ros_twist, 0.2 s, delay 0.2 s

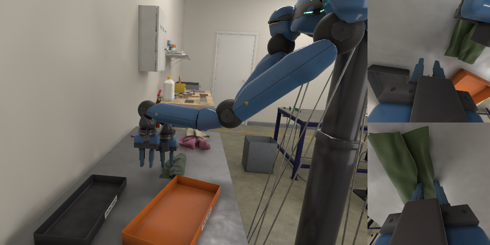R 551 -101 14, -8 0 -100, 100 -3 -8, 30. L 623 21 66, 0 0 -100, -100 2 0, 26. Base. Camera 442 893 469, 4 -97 -24, -100 -6 5

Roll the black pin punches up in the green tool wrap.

right_twist: {linear: {x: -0.011, y: 0.002, z: 0.001}, angular: {x: -0.02, y: 0.00, z: 0.00}}
right_gripper: {position: 0.037}
left_twist: {linear: {x: 0.002, y: 0.003, z: 0.002}, angular: {x: 0.00, y: 0.00, z: 0.00}}
left_gripper: {position: 0.026}
cmd_vel: {linear: {x: 0.000, y: 0.000}, angular: {z: 0.00}}
